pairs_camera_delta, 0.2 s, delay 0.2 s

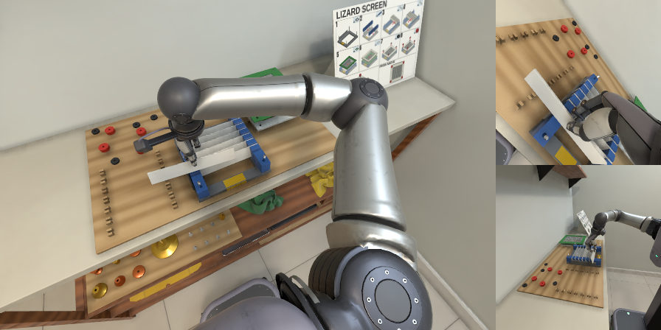R -133 -10 514, 15 78 61, -43 -51 75, 0, tips 13 33 104, 20 45 105, 6 45 105, -8 36 47. Base. Head -27 56. Camera 1416, 0 -56 -83

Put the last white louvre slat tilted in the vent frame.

position x=+65 y=-38 z=+39 rotation rx=-8.1 ry=+3.8 rz=-2.6 thumb thumb_x=+1 thumb_y=+13 thumb_z=-5 index index_x=-2 index_y=-7 index_z=-2 middle middle_x=-1 middle_y=-6 middle_z=-3 ring ring_x=+0 ring_y=+0 ring_z=+0 | base forward=+0 left=+0 turn_left=+0.0
